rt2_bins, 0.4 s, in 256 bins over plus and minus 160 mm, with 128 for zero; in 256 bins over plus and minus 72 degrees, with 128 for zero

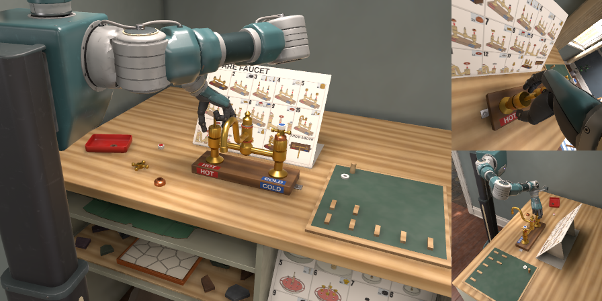R 495 -182 1004, -1 0 -100, 60 -80 0, 48, tips 15 15 124, 24 78 126, 6 78 125, -10 40 66, -21 39 59. Base. Camera -636 -498 1512, 87 22 -45, 25 -97 2

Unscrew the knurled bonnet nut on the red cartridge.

0 129 128 126 128 128 76 127 128 128 128 128 128 128 128 128 128 128 128 128 128 128 128 128 128 128
